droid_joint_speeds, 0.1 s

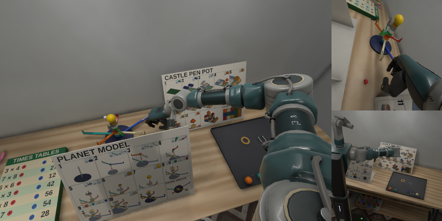R joints 71 55 -104 92 95 -27 -22, 529 -170 65, -5 3 -100, 64 77 -1, 9, tips 17 30 106, 18 64 108, 6 43 74, -10 40 66, -22 39 60. Torso joints 748. Base. Head -24 50. Camera 124 -36 705, 59 -26 -77, -41 -91 0

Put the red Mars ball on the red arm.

[0.00, 0.00, 0.00, 0.00, 0.00, 0.00, 0.00, 0.91, 0.000, 0.000, 0.000, 0.000, 0.000, 0.000, 0.000, 0.000, 0.000, 0.000, 0.000, 0.000, 0.000, 0.000, 0.000, 0.000, 0.000, 0.000, 0.00, 0.00, 0.00]
